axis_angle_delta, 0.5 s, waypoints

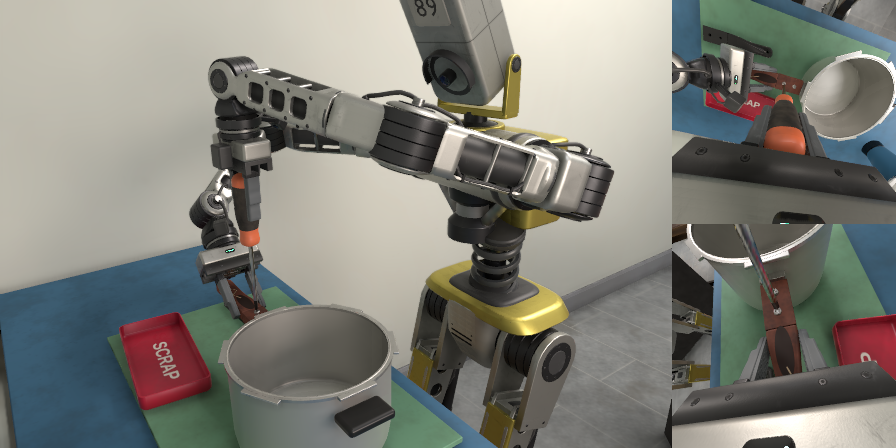R 458 -127 122, -3 70 -71, 100 3 0, 40. L 458 -84 323, 0 0 -100, -8 100 0, 35. Base. Camera 766 728 611, -47 -81 -35, -86 52 -3

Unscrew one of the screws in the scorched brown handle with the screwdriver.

right position: 0.0 0.0 0.2; rotation: 0.99 0.10 -0.10 0.2; gripper: 3.0
left position: -0.1 0.0 -0.6; rotation: 0.00 0.00 1.00 30.6; gripper: 2.5
base: 0.0 0.0 0.0
